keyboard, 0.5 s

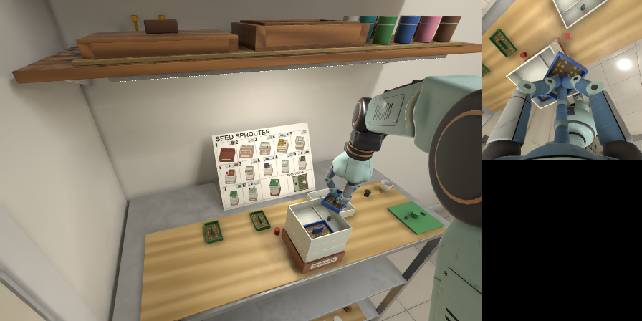R 281 438 463, -4 100 6, 71 7 -70, 2, tips 0 -11 146, 7 5 145, -7 4 145. Base. Head -16 34. Camera 662, 0 56 83, 100 0 0

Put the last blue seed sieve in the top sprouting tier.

> a73 f11 s1 i1 e24 x2 index 1 0 1
